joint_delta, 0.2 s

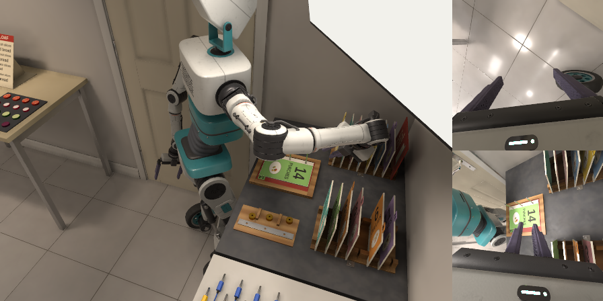R joints 29 109 -34 96 -36 88 -38, 318 -422 1071, 0 61 -79, 53 -67 -52, 23. L joints -24 20 -50 31 37 -16 -73, -181 328 393, -34 0 -94, 94 3 -34, 128. Torso joints 386. Base. Camera -300 -1128 1860, 24 71 -67, 94 -34 -2

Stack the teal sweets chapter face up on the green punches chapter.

R488513524518433502483500 B500500500
